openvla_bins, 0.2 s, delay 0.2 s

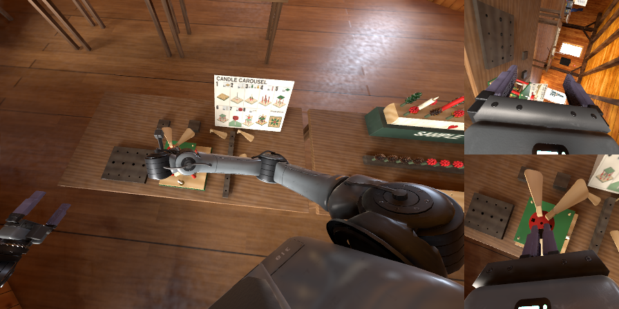R -255 -8 652, -21 -19 96, 93 -35 13, 11. L -627 164 540, 8 -77 63, 3 -63 -77, 94. Base. Head -35 69. Camera 873, 0 -36 -93

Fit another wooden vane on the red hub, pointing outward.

128 129 131 128 128 128 0 128 128 128 128 128 128 254 128 128 128 128 128
